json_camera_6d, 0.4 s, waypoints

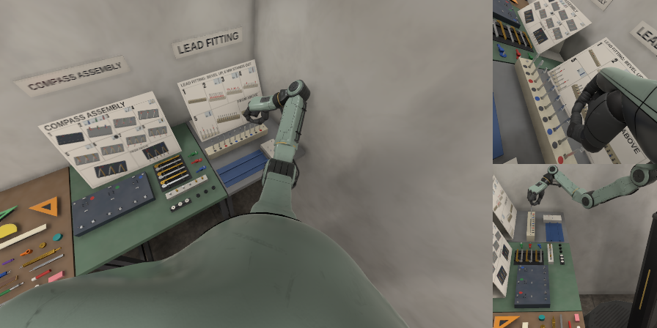R 32 -205 867, -21 43 88, -93 -37 -4, 0, tips 22 49 128, 25 62 130, 9 54 77, -13 51 69. Base. Head 14 56. Camera 1531, 0 -56 -83
{"arm": {"position": [0.032, -0.205, 0.867], "rotation": [-0.311, 0.821, -0.479, -0.928, -0.372, -0.035], "gripper": 0.000, "thumb": [0.022, 0.049, 0.128], "index": [0.025, 0.062, 0.130], "middle": [0.009, 0.054, 0.077], "ring": [-0.013, 0.051, 0.069]}, "base": [0.000, 0.000, 0.000], "head": [0.250, 0.980]}

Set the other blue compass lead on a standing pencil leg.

{"arm": {"position": [0.063, -0.169, 0.870], "rotation": [-0.289, 0.948, -0.132, -0.947, -0.303, -0.108], "gripper": 0.000, "thumb": [0.023, 0.044, 0.129], "index": [0.024, 0.070, 0.131], "middle": [0.008, 0.053, 0.088], "ring": [-0.013, 0.048, 0.079]}, "base": [0.000, 0.000, 0.000], "head": [0.250, 0.980]}
